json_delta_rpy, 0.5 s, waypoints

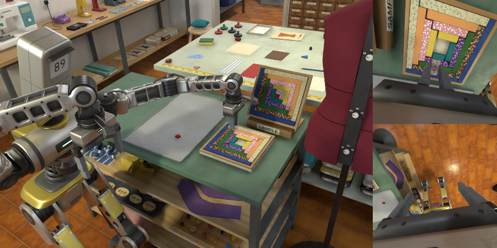R 394 -86 369, 0 0 -100, 0 -100 0, 110. L 431 571 96, 0 0 -100, 3 -100 0, 19. Base. Camera 1002 -487 927, -51 65 -56, 82 57 -8

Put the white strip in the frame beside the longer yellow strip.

{"right": {"position": {"x": -0.1, "y": -0.1, "z": 0.1}}, "left": {"position": {"x": 42.1, "y": -18.7, "z": 1.6}, "rotation": {"roll": 0.0, "pitch": -0.2, "yaw": -0.9}, "grip": 0.00}}
